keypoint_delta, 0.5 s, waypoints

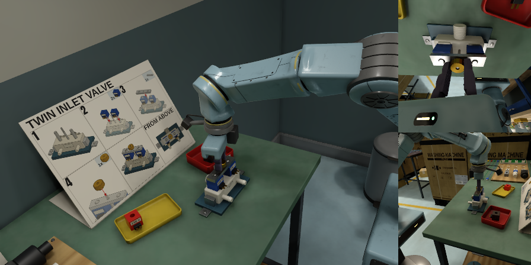R 4 501 659, 0 100 -1, 33 0 94, 24. Base. Camera 603, -6 53 84, 99 11 0

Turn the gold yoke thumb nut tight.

R506500499475501505524500498
